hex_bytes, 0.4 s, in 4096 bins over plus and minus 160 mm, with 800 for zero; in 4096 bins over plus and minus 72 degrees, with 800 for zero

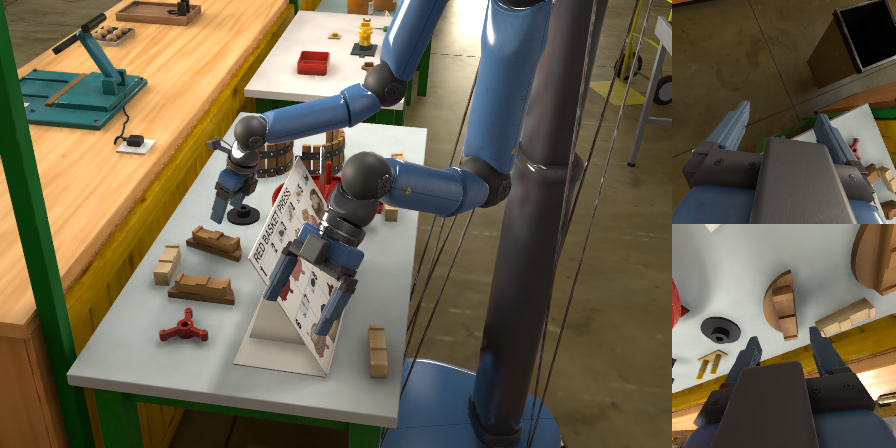R -231 883 1476, -30 95 12, -44 -3 -90, 70. L -38 686 861, -44 80 -40, -75 -8 65, 94. Base. Camera 1761, 2 53 85, 100 -3 0

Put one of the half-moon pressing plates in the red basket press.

876856834824849805416800800800800800800000800800800
